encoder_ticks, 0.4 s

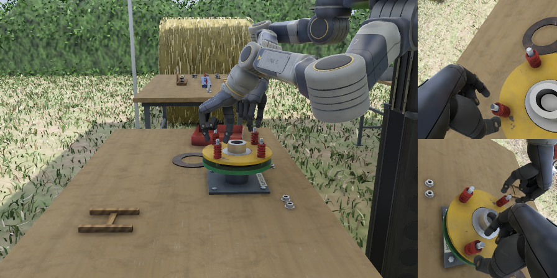R joints 52 85 -110 130 52 -46 36, 337 -61 159, 1 0 -100, 57 82 0, 22, tips 15 21 124, 15 73 125, 6 44 74, -10 40 66, -21 39 60. L joints 42 70 -94 112 44 -67 47, 457 61 158, 0 0 -100, -88 47 0, 23, tips 15 -21 124, 15 -73 126, 6 -44 73, -10 -41 65, -21 -39 59. Torso joints 641. Base. Camera 505 990 424, -3 -96 -28, -100 3 -1
2634,3015,801,3523,2639,1523,2452,22,15,21,124,15,73,125,6,44,74,-10,40,66,-21,39,60,2526,2846,977,3321,2548,1286,2581,23,15,-21,124,15,-73,126,6,-44,73,-10,-41,65,-21,-39,59,641,0,0,2048

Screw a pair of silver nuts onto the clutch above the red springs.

2633,3116,912,3550,2794,1504,2441,22,16,21,124,16,72,125,6,44,74,-10,40,66,-21,39,60,2508,2913,1057,3340,2641,1231,2578,22,15,-21,124,14,-73,126,6,-44,74,-10,-40,66,-21,-39,59,641,0,0,2048
